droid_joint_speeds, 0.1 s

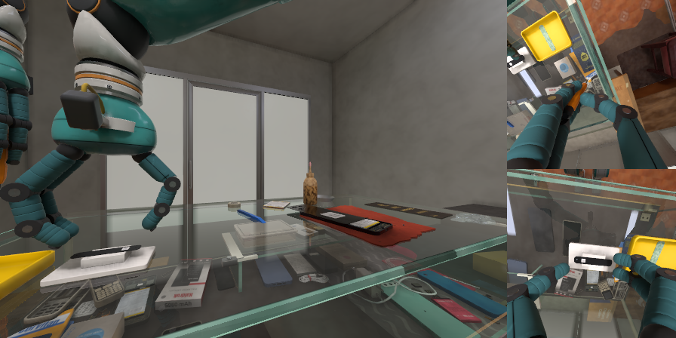R joints 129 29 -108 85 129 -67 -30, 435 44 44, 1 1 -100, -12 99 1, 60, tips 0 -39 137, 12 38 139, -12 38 139. L joints 112 48 -87 48 -67 102 85, 576 232 144, -6 -5 -100, 50 86 -7, 0, tips 0 -7 136, 12 -22 156, -12 -15 155. Torso joints 484. Base. Head -22 0. Camera 191 -35 113, 92 -38 0, -38 -92 0

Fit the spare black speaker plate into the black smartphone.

[0.04, -0.02, -0.08, 0.10, -0.01, 0.14, 0.06, 0.52, 0.000, 0.000, 0.000, 0.000, 0.000, 0.000, 0.000, 0.000, 0.000, 0.05, 0.05, 0.01, 0.09, 0.00, 0.01, 0.05, 1.00, 0.000, 0.000, 0.000, 0.000, 0.000, 0.000, 0.000, 0.000, 0.000, -0.008, 0.000, 0.000, 0.00, 0.00, 0.00]
